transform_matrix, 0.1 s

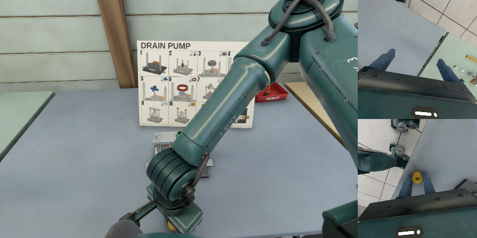R 250 -51 815, -1 1 -100, 87 50 -1, 26. L 402 348 1014, 0 0 -100, 0 100 0, 110. Base. Head -16 42. Camera 110 -23 1264, 72 -20 -67, -27 -96 0
right matrix: -0.498 0.867 -0.011 0.250 0.867 0.498 0.006 -0.051 0.010 -0.006 -1.000 0.815; gripper: 0.026
left matrix: -1.000 -0.001 0.000 0.402 -0.001 1.000 -0.001 0.348 0.000 -0.001 -1.000 1.014; gripper: 0.110
base: 0.000 0.000 0.000
head: -0.274 0.729

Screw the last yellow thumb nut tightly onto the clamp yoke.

right matrix: -0.513 0.858 -0.011 0.254 0.858 0.513 0.006 -0.051 0.010 -0.006 -1.000 0.827; gripper: 0.000
